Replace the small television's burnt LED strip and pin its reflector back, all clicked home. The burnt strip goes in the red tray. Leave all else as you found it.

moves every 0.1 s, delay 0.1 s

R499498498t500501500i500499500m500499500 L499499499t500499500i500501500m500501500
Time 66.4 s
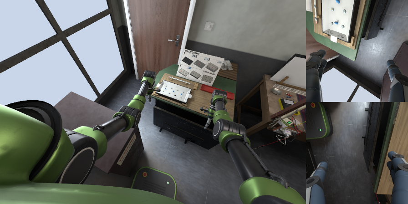C555 R610709352500600500530500595126t500425646i512574647m488574647e586623292 L502696411514588545474548416126t500575645i512426647m488426647e473633317

R499499499502498499500t500509500i500491500m500491500 L497499498500501500500t500491500i500509500m500509500
R499499502504494498500t500512500i500488500m500488500 L494499497501503501500t500488500i500512500m500512500
R499500505507489497500t500511499i500489499m500489499 L489499494501506501500t500489500i500511500m500511500
R499499507509484496500t500510499i500490499m500490499 L484499492502509502500t500489500i500511500m500511500
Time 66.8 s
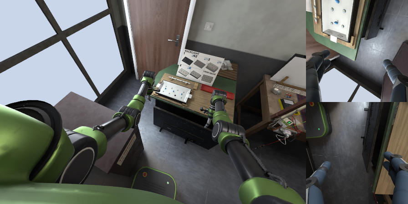C555 R610709353502600505523495597105t500438646i512560647m488560647e584626290 L500696410515588545470548417107t500562646i512439647m488439647e472634316

R498498507510480495500t500511500i500489500m500489500 L479498491502511502500t500489500i500511500m500511500
R497496505509478495500t500512500i500488500m500488500 L476498491502512503500t500489500i500511500m500511500
R496495503508476495500t500512500i500488500m500488500 L474498490503513503500t500489500i500511500m500511500
R495494501506476494500t500512500i500488500m500488500 L474498490503514503500t500489500i500511500m500511500
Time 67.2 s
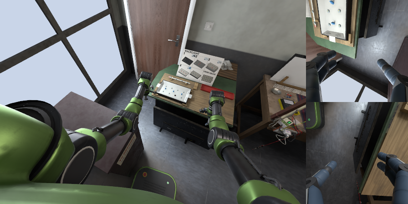C555 R610709355504599515498485599077t500452645i512546646m488546646e580633284 L493696408519587545458549424079t500549646i512452647m488452647e468638312

R494493500505475494500t500512500i500488500m500488500 L475498490503514503500t500489500i500511500m500511500
R494492499504475493500t500512500i500488500m500488500 L475498490503514503500t500489500i500511500m500511500
R493492499503475493500t500512500i500488500m500488500 L475498491503514503500t500489500i500512500m500512500
R492491499502475493500t500512500i500488500m500488500 L476498490503515503500t500488500i500512500m500512500
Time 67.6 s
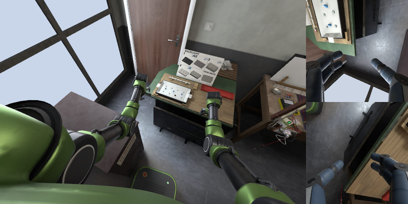C555 R608706356506598521470482594048t500467646i512532647m488532647e575639278 L485695405524586545445550433052t500535646i512466647m488466647e465643307

R492490498501476494500t500512500i500488500m500488500 L476498491504515503500t500488500i500512500m500512500
R491490498501475494500i500492500m500492500 L477498491504514502500t500497499i500502499m500502499
R490490498500475494500t500506498i500496499m500496499 L477497491504514502500t500493498i500506499m500506499
R489490498500475493500t500503500i500497500m500497500 L478497491504514502500t500495500i500505500m500505500
